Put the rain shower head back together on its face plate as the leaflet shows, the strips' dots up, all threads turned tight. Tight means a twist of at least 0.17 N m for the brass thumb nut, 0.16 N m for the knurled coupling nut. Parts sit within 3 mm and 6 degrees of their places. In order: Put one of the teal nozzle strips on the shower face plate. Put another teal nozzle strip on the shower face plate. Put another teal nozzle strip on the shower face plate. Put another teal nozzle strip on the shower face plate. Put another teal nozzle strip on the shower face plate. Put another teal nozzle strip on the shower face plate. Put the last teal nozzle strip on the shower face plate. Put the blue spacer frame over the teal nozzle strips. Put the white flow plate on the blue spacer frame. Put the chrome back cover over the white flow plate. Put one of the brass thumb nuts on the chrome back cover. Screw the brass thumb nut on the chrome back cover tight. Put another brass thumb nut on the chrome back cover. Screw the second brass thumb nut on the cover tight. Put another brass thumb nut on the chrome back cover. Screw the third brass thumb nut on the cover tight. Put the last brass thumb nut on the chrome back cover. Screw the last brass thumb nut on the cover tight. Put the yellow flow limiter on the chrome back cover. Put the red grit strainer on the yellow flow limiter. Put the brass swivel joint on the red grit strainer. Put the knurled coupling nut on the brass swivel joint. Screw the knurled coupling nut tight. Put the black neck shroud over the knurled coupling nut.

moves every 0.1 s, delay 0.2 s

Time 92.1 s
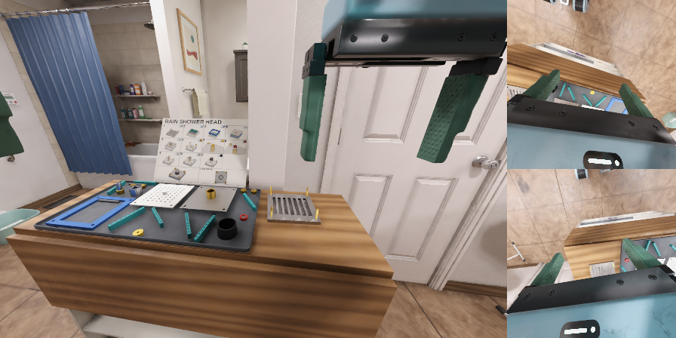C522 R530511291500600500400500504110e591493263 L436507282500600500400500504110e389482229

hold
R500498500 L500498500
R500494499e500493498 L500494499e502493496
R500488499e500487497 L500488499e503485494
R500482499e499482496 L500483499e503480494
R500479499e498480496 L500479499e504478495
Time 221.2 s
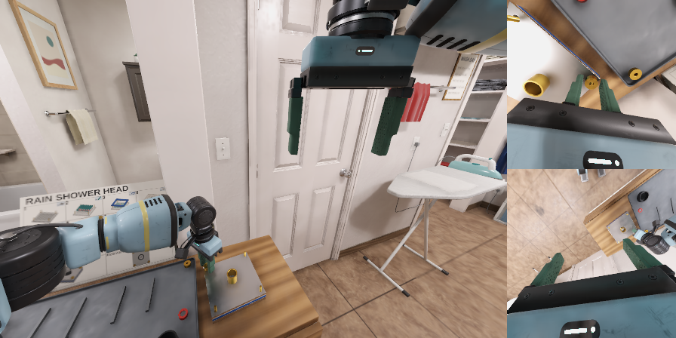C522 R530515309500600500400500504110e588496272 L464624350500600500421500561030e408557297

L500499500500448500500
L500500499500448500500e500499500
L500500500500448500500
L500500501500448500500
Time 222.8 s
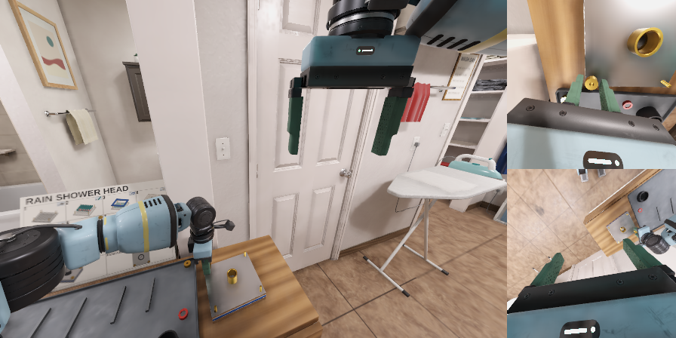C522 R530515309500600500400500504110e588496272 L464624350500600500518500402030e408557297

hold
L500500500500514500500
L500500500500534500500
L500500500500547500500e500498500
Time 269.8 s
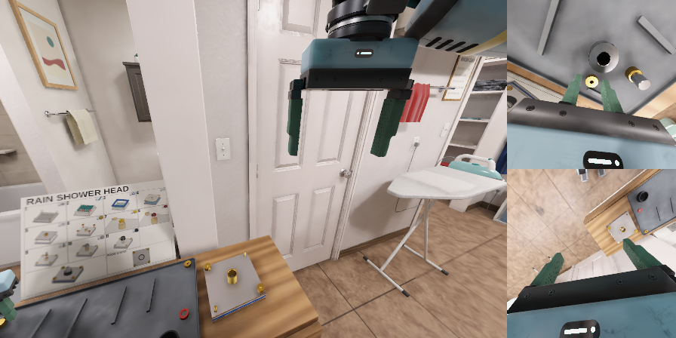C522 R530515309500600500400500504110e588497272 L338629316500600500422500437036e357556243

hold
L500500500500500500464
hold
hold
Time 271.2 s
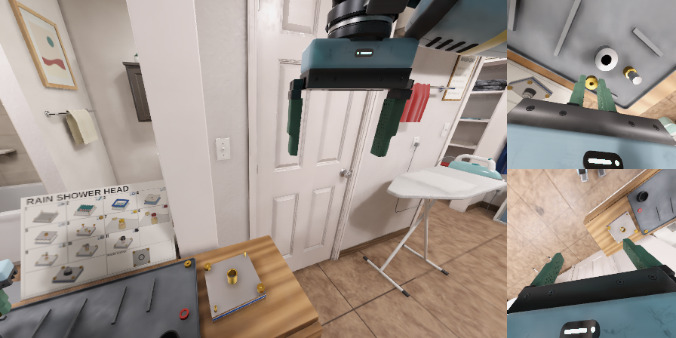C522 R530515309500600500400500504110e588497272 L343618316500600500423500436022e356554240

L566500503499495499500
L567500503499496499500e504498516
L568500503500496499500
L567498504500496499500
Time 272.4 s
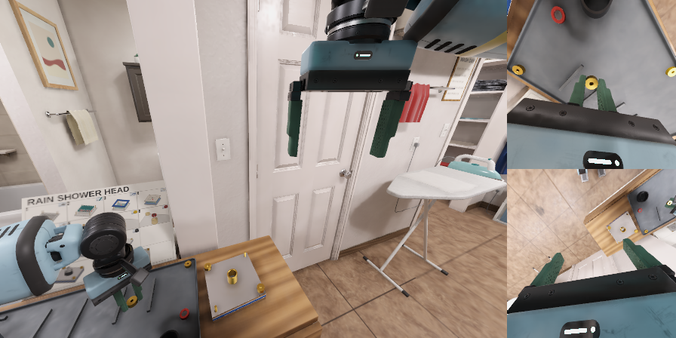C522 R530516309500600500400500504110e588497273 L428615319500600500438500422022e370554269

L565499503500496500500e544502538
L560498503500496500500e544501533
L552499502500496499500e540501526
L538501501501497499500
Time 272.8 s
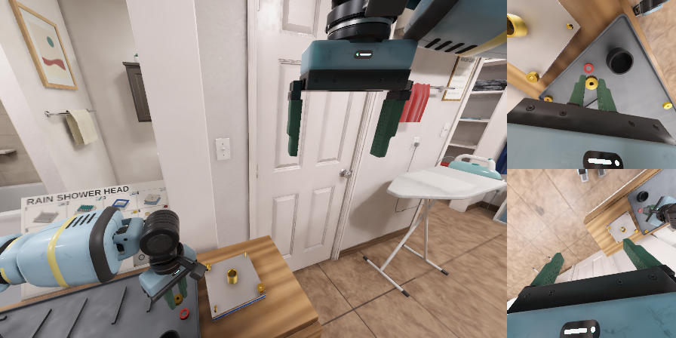C522 R530516309500600500400500504110e588497272 L453614320500600500442500418022e387554286

L526502501
L514504501500499500500
L506505500
L502503500
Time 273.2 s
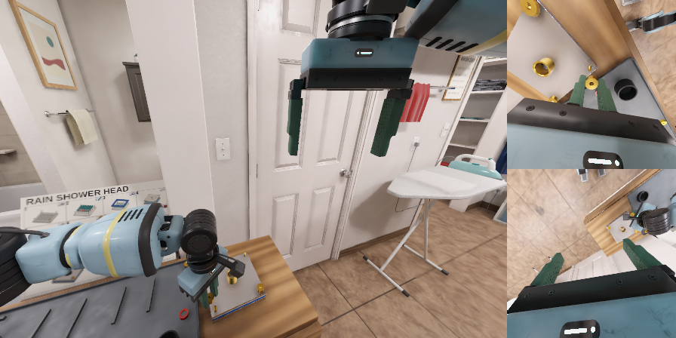C522 R530515309500600500400500504110e587496272 L473614320500600500446500416022e401555294

hold
hold
hold
L499502500
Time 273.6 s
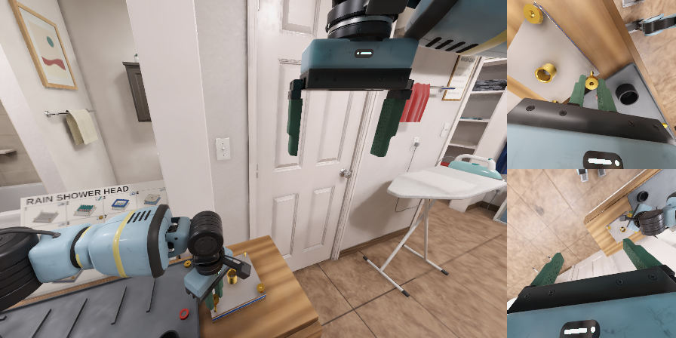C522 R530515309500600500400500504110e588497272 L476616320500600500447500415022e403556295

L499504500
L499505500
L500505500
L500506500
L500506500
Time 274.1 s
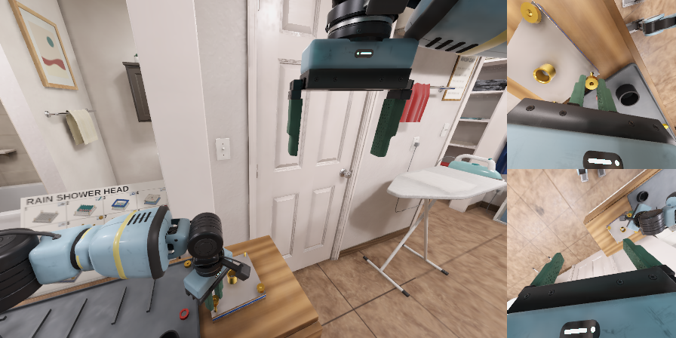C522 R530516309500600500400500504110e588497272 L476617320500600500447500415022e403557295

L500506500
L500505500
L500505500
L500506500
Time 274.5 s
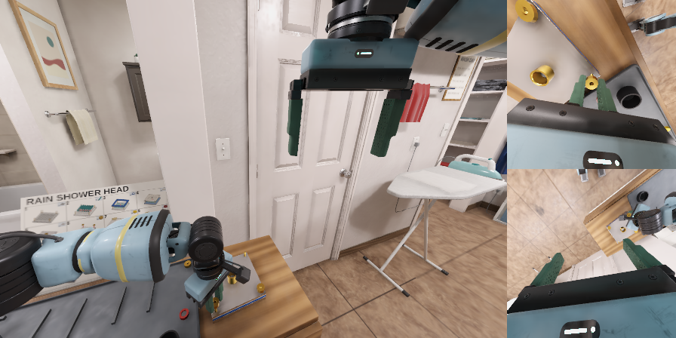C522 R530515309500600500400500504110e588497272 L476620320500600500447500415022e403558295

L500507500
L500506500
L500505500
L500504500
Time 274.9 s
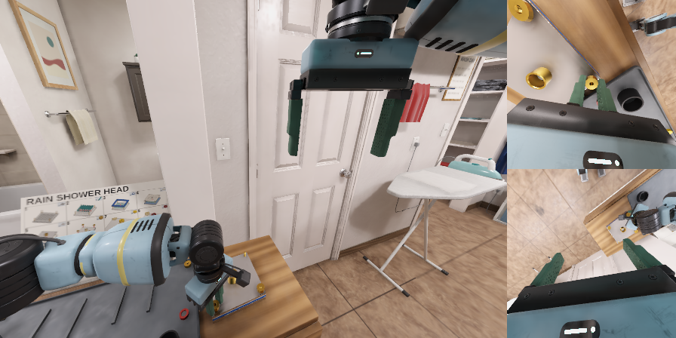C522 R530516309500600500400500504110e588497272 L476622320500600500447500415022e403559295

hold
hold
L499502500500504500500
L500502500500524500500e500497500
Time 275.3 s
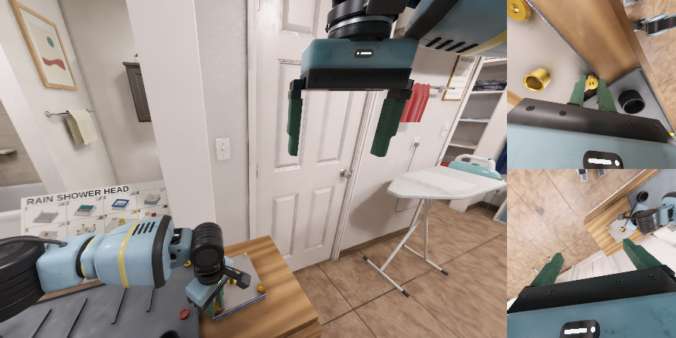C522 R530515309500600500400500504110e588497272 L476623320500600500447500415021e403560295

L500502500500546500500
L500502500500556500500
L500502500500558500500e500496501
L500502500500558500500
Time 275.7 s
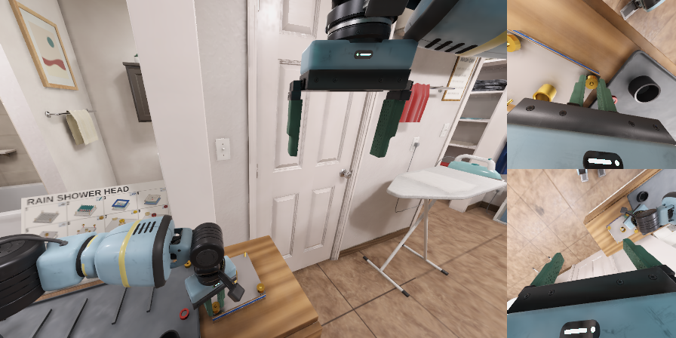C522 R530516309500600500400500504110e588497273 L476624320500600500415500447021e403559295

L500502500500558500500
L500502500500558500500e500497500
L500502500500558500500
L500502500500558500500
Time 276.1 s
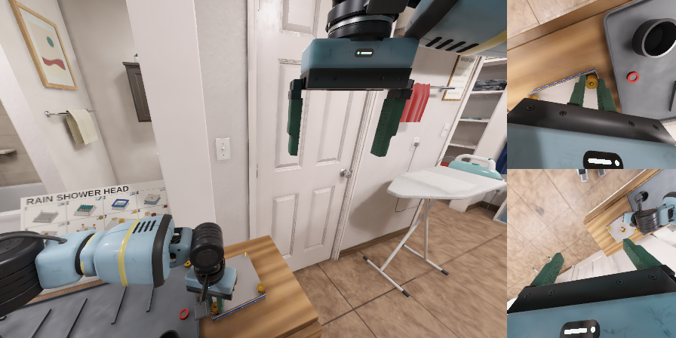C522 R530515309500600500400500504110e588497272 L476623320500600500402500520021e403558295

L500502500500558500500e501497500
L500502500500558500500
L500502500500559500500
L500502500500558501500e501497501
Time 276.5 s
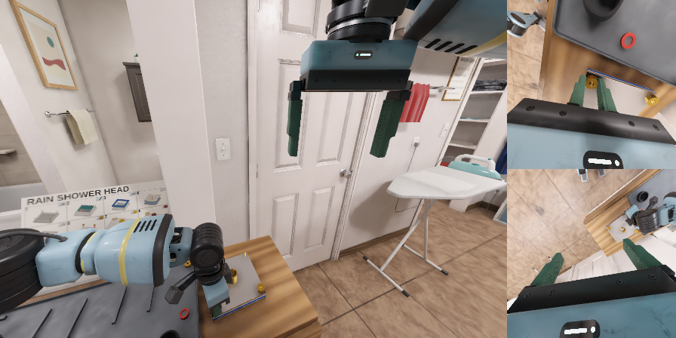C522 R530516309500600500400500504110e588497273 L476624320500600500461500592021e403557296

L500502500500558500500
L500502500500558500500
L500502500500558500500e500497500
L500502500500558500500
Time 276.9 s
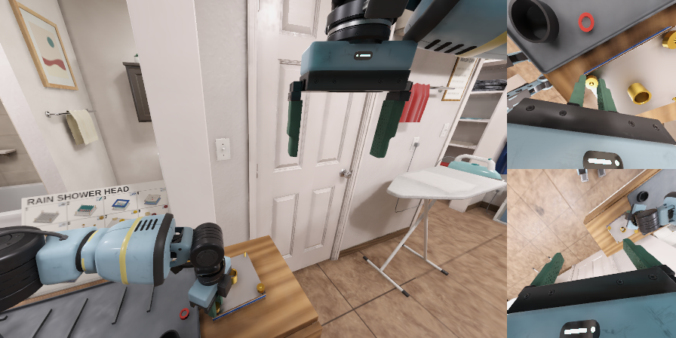C522 R530516309500600500400500504110e588497273 L476624320500600500545500589021e404556296

L500502500500558500500
L499502500501558500500e500498500
L499502500501558500500
L499502500500558500500
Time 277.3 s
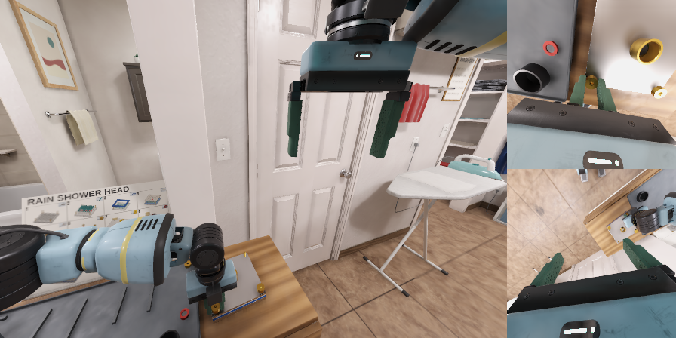C522 R530516309500600500400500504110e588497273 L476624320500600500594500534021e404555296

L500502500500558500500e501498501
L500502500500558501500
L499502500500554501510
L499502500500534500509
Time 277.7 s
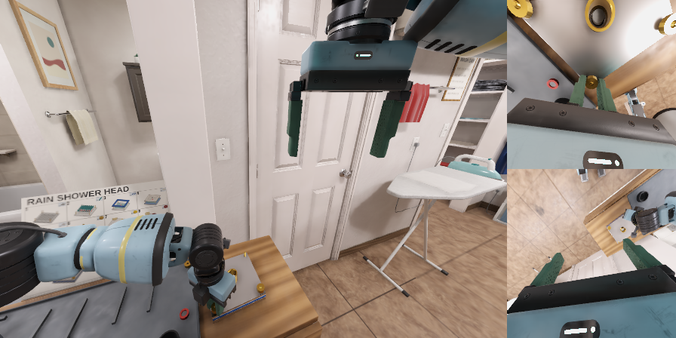C522 R530516309500600500400500504110e588497273 L476624320500600500581500441021e404554296

hold
L500500500500502500500
L501499500500496500500
L501500500500476500500e501498500
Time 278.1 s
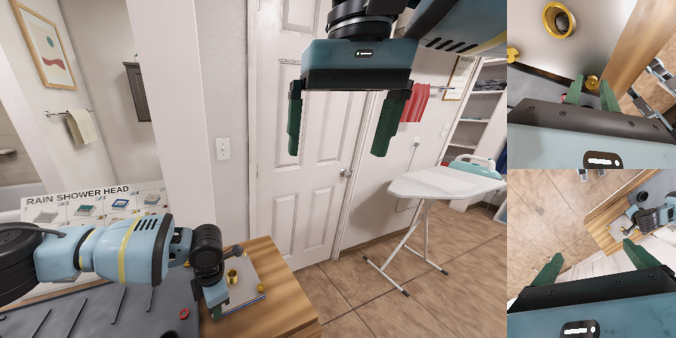C522 R530516309500600500400500504110e588497272 L476624320500600500551500414031e404554296

L500500500500454500500
L500500501500444500500
L500501500500442500500e500501500
L500500500500442500500
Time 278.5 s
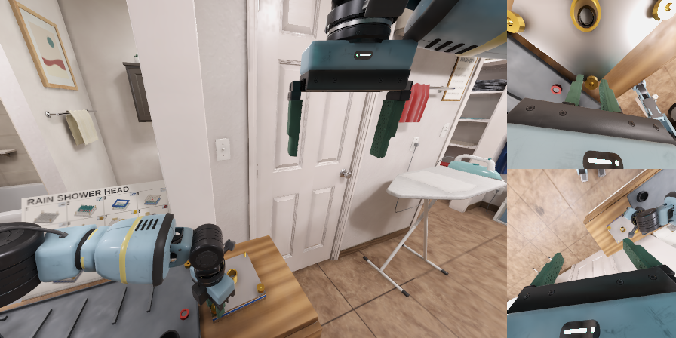C522 R530516309500600500400500504110e588497273 L476625320500600500584500445030e404554296

L500499500500442500500
L500500500500442500500e499502500
L500500500500442500500
L500500500500442500500e500501500
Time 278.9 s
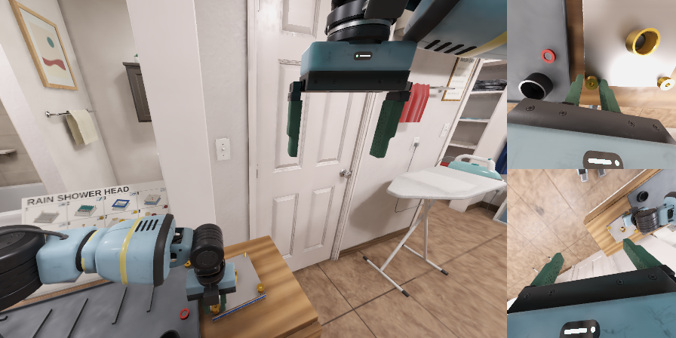C522 R530516309500600500400500504110e588497273 L476624320500600500596500529030e404555296

L500500500500442500500
L500500500500442500500e500501500
L500501500500442500500
L500500500500442500500
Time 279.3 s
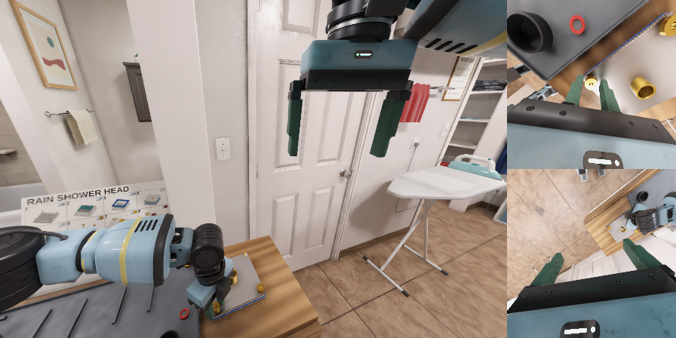C522 R530516309500600500400500504110e588497272 L476624320500600500540500592030e404556296

L500500500500442500500e499502500
L500501500500442500500
L500500500500442500500
L500500500500442499500e499501499
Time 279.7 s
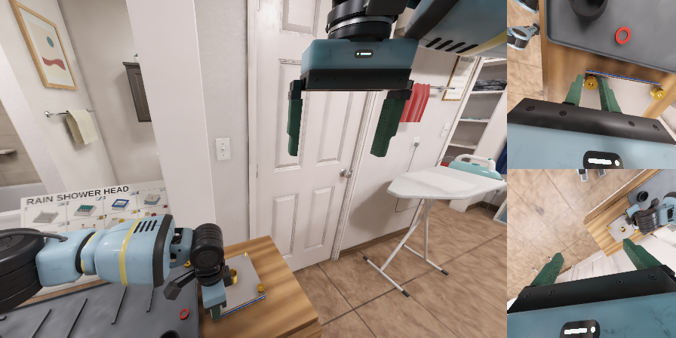C522 R530516309500600500400500504110e588497272 L476624320500600500465500594030e404557296

L500500500500442500500
L500500500500442500500
L500500500500442500500e501503500
L500500500500442500500
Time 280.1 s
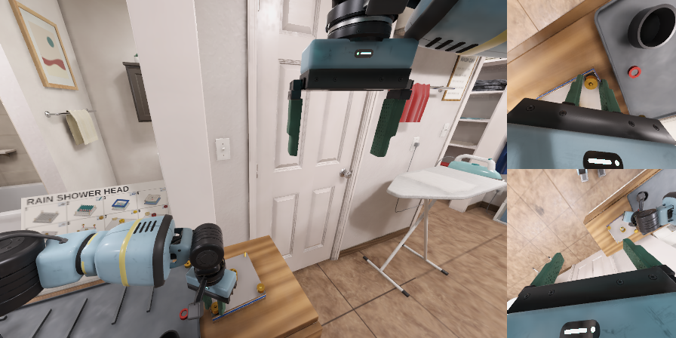C522 R530516309500600500400500504110e588497272 L476624320500600500406500533030e403558296

L500500500500442500500
L500501499500443500500e499503499
L500500500501446500500
L500500500500466500500
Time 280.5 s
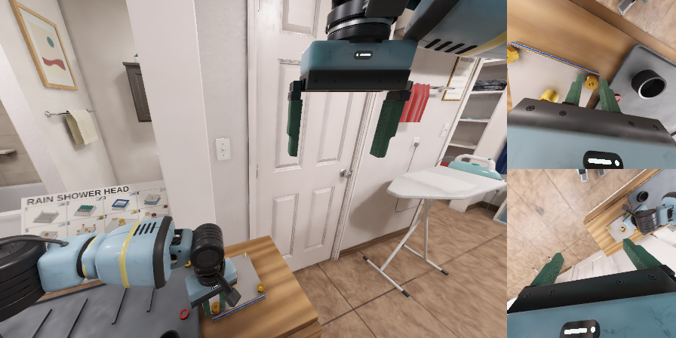C522 R530516309500600500400500504110e588497273 L476624320500600500420500440030e403560295

L500501500500488500500
L500500500
hold
L500500500500500500470
